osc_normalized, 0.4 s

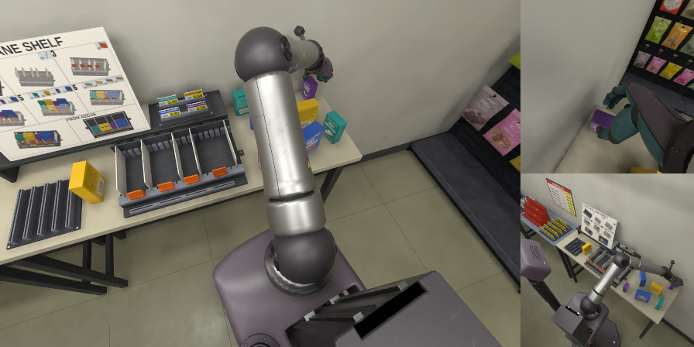R 618 -439 80, 42 -2 -91, -5 -100 0, 45, tips 15 17 124, 24 77 125, 6 77 125, -10 40 66, -21 39 60. Base. Camera 2 120 694, 45 -24 -86, -47 -88 0

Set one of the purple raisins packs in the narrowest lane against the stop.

[-0.002, 0.005, -0.161, 0.000, 0.000, 0.000, 0.18, 0.000, 0.031, 0.000, 0.000, -0.025, 0.000, -0.002, -0.031, 0.000, 0.000, 0.000, 0.000, 0.000, 0.000, 0.000, 0.000, 0.000, 0.000]
